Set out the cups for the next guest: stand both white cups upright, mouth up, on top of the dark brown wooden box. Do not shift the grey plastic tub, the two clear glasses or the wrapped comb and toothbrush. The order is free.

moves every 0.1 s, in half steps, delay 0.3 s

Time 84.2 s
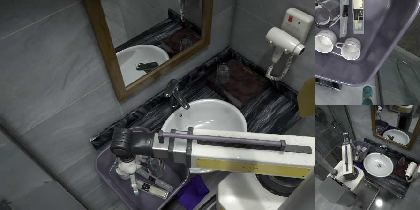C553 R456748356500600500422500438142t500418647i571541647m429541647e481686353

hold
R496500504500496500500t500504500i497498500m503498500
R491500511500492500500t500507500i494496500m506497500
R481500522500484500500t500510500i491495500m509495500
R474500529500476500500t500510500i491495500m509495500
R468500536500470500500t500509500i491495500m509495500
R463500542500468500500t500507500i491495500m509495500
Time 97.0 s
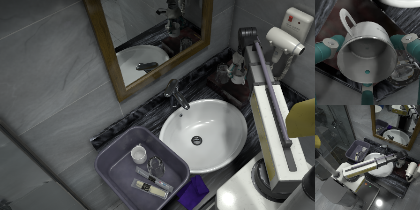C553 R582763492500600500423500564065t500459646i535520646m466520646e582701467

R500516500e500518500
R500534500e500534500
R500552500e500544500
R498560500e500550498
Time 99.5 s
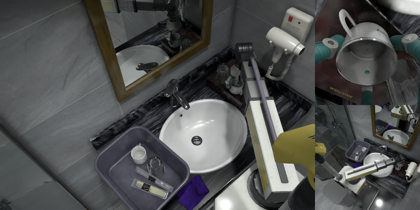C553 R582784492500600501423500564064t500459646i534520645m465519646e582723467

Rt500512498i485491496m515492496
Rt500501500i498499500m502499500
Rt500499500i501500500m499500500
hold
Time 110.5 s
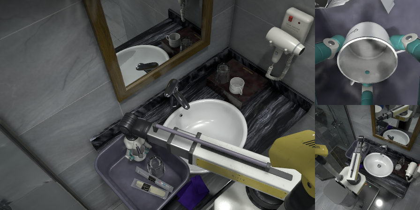C553 R450790401500600501401500512065t500460646i535520646m465520646e473728391

R500438500e500452500
R500438500e500452500
R500438500e500452500
R500436500e500452502
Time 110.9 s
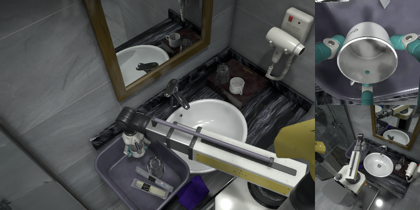C553 R450780402500600501401500512065t500460646i535520646m465520646e473718391

R500438500e500452502
R500438500e500452502
R500438500e500452502
R500440500e500452500
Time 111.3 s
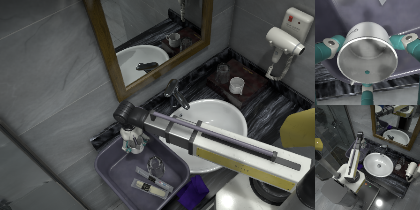C553 R450770401500600501401500512065t500460646i535520646m465520646e473708391

R500444500e500452500
R502454500e500456500
R502470500e502472500
hold
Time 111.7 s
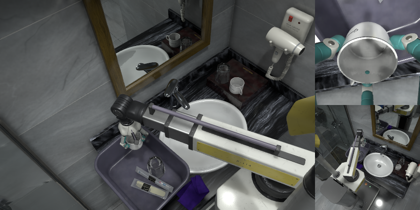C553 R450760402500600501401500512065t500460646i535520646m465520646e473698391

hold
R502500500
R517500506500502500500
R535500512500506500500
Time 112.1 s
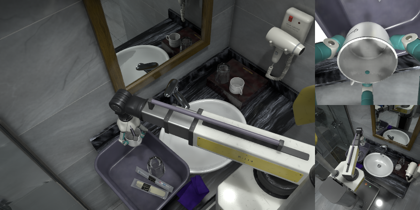C553 R450753402500600501401500512065t500460646i535520646m465520646e473692391

R560500519500510500500i476485491
R578498525500512500500
R595498535500512500500
R602500542500514500500
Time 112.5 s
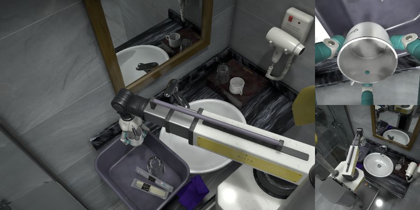C553 R453754403500600501401500513065t500460646i535520646m465520646e476692391

R606500545500516500500
R603500546500516500500
R603500550500516498500
R600500554500516498500
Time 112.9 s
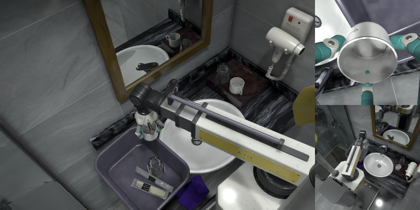C553 R471753409500600500402500522065t500459646i536520646m465520646e492692396

R600500556500516498500
R598500558502516500500
R596500561502516500500
R593500565500516498500
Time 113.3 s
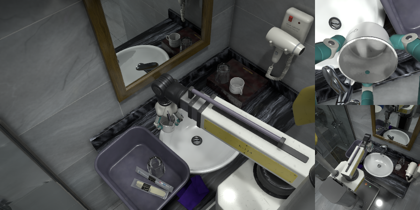C553 R492753419500600500406500533065t500459646i536520646m465520646e510692403

R593498569500516498500
R590500571500514498500
R588500573502514500500
R584500576502516498500
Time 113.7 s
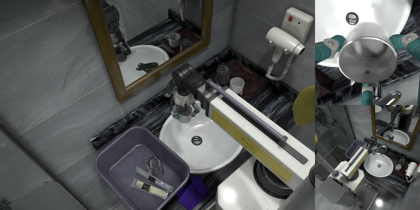C553 R511753431500600500410500543065t500459646i536520646m465520646e527692412

R582498578500516498500
R581500580500516498500
R579500584500516500500
R577500585502516498500
